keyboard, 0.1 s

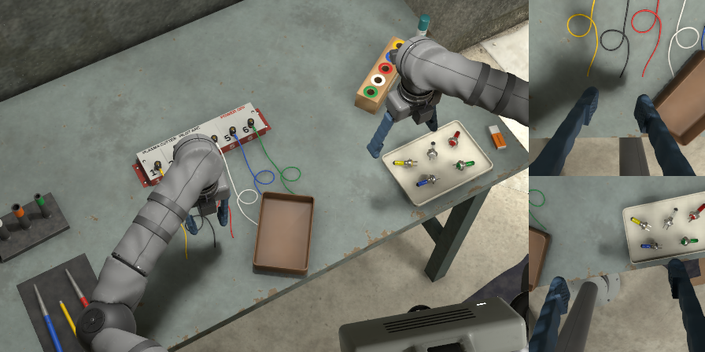R 277 1390 854, 0 100 0, 89 0 45, 124. L -125 1493 712, 0 100 -1, 95 0 31, 47. Camera 1624, 0 88 48, 100 0 0

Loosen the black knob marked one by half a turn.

R> d9 s4 L> d18 f8 w11 i1 e3 x13
